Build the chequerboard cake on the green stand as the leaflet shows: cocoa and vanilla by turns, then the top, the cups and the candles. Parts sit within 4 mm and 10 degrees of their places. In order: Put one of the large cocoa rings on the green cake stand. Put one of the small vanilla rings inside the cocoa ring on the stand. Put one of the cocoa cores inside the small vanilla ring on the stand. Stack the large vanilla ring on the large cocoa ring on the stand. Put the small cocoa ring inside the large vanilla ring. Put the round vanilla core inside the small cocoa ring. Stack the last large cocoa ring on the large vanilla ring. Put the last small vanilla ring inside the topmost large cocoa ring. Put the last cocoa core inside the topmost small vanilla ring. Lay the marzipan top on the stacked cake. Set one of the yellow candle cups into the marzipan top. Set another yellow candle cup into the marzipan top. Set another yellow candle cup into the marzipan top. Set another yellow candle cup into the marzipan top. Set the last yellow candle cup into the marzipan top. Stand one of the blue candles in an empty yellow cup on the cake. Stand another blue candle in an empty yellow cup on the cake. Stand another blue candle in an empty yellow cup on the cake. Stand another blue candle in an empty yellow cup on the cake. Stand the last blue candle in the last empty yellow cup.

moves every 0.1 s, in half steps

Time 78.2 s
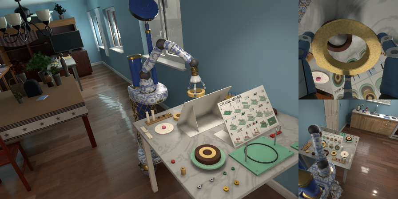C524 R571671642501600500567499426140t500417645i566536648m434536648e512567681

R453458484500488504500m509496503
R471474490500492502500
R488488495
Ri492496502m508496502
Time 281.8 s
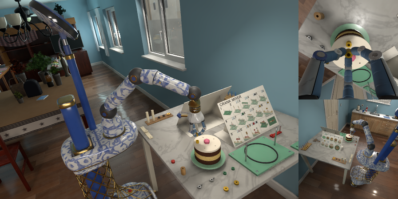C524 R541668483499600501574500567013t500487645i513507646m488507645e469581511

R536526426498492498500
R524534453
R511536479500498498500
R504522496500498498500
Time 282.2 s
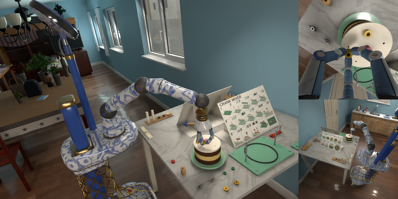C524 R547674472499600501571500570013t500487645i513507646m488507645e475592504

hold
R500500502
hold
hold
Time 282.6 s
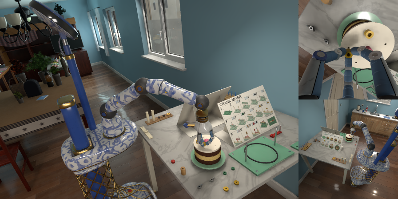C524 R547675472500600500571500571013t500487645i513507646m488507645e475592504

R502502500
R504506502
R504508502
R502508500i489495494m508496496
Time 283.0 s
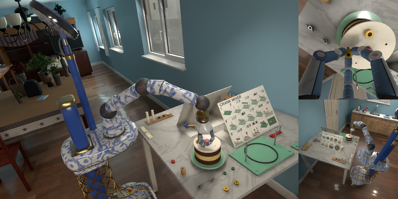C524 R548677472500600500571500571013t500487645i513507646m488507645e476593504

R500508500
R500510500
R500510500
R500508500
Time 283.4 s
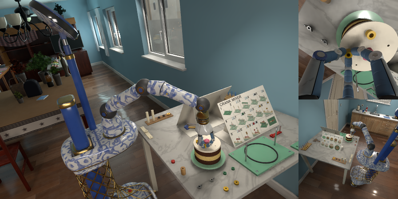C524 R548679472500600500571500571013t500487645i512508645m488507645e476594504

R498508500
R498510500
R500510500
R502508500
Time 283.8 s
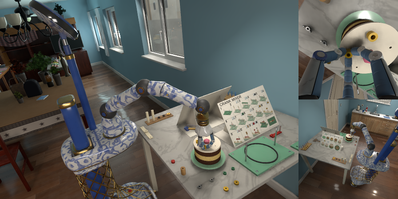C524 R548681472500600500571500571013t500487645i512508645m487507645e476594504

R500504500
hold
Rt500506498i491494495m509496496
hold
hold
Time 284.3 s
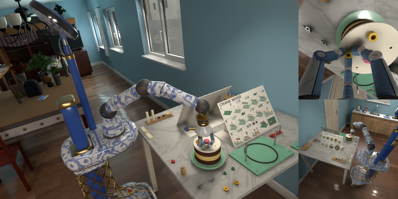C524 R548681472500600500571500571013t500487646i513508645m487508645e477595504

hold
hold
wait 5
Rt500503498i495497498m504498498
R500500500t500501500i499500500m501500500
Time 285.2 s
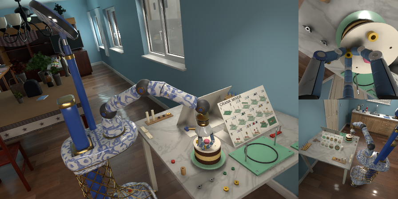C524 R547681472500600500571500571013t500486646i513508646m487508646e477595504

R500498500t500499500i501500500m499500500
Rt500498500i501501500m499501500
Rt500498500i502501500m498501500
R500496500t500497500m498502500
R500482500t500493500i506503500m494503500
